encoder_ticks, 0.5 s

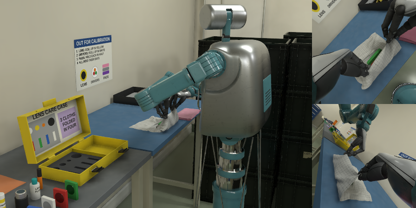R joints 26 66 -59 124 40 -5 9, 388 -127 902, 32 46 -83, 46 69 56, 0, tips 15 43 126, 23 50 126, 4 46 125. L joints 63 21 -81 119 39 -93 84, 369 4 895, -25 -6 -97, -96 14 24, 0, tips 13 -46 125, 22 -50 126, 4 -45 124. Torso joints 325. Base. Camera -439 1684 1462, 44 -86 -26, -89 -46 1
2348,2796,1375,3464,2504,1991,2145,0,15,43,126,23,50,126,4,46,125,2770,2288,1122,3399,2486,988,3004,0,13,-46,125,22,-50,126,4,-45,124,325,0,0,2048

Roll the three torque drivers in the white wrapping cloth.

2395,2777,1341,3430,2516,1993,2137,0,19,75,110,18,28,115,5,37,119,2768,2301,1143,3366,2506,1026,2977,0,19,-74,110,19,-29,115,5,-37,120,325,0,0,2048
